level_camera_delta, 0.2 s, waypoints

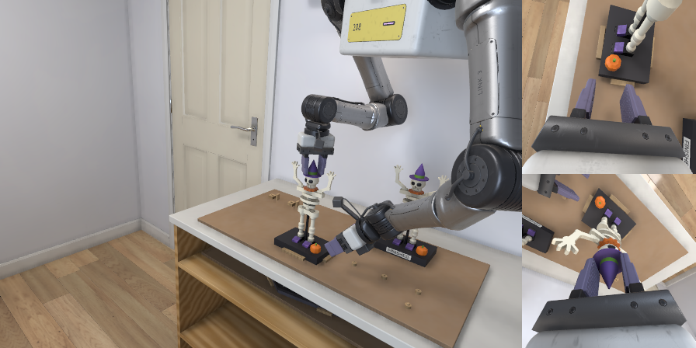R 165 295 953, 0 100 0, -100 0 -10, 36. L 233 479 844, -53 71 47, 66 -1 75, 41. Base. Camera 1366, 2 32 95, 100 -5 0

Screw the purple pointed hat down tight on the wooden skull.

R500500500500474500500 L500500500 B500500500
